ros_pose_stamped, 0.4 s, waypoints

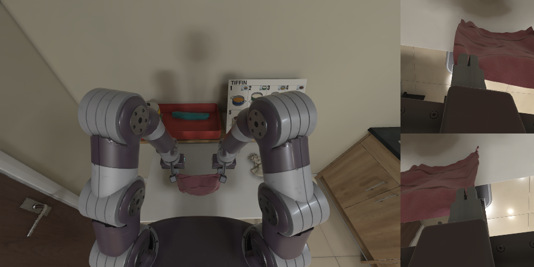R 366 -95 367, 12 4 -99, 0 -100 -4, 2. L 366 112 369, 11 -2 -99, 0 -100 2, 2. Base. Head 0 48. Camera 21 0 1013, 67 0 -74, 0 -100 0
right_pose: {position: {x: 0.3664, y: -0.0953, z: 0.3670}, orientation: {x: -0.998, y: 0.001, z: -0.059, w: 0.019}}
right_gripper: {position: 0.0018}
left_pose: {position: {x: 0.3655, y: 0.1121, z: 0.3686}, orientation: {x: 0.998, y: 0.002, z: 0.055, w: 0.012}}
left_gripper: {position: 0.0016}
base: {forward: 0.0000, left: 0.0000, turn_left: 0.000}
head: {pan: -0.001, tilt: 0.838}

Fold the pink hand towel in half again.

right_pose: {position: {x: 0.3662, y: -0.0953, z: 0.3671}, orientation: {x: -0.998, y: 0.002, z: -0.059, w: 0.019}}
right_gripper: {position: 0.0000}
left_pose: {position: {x: 0.3654, y: 0.1121, z: 0.3687}, orientation: {x: 0.998, y: 0.002, z: 0.055, w: 0.012}}
left_gripper: {position: 0.0000}
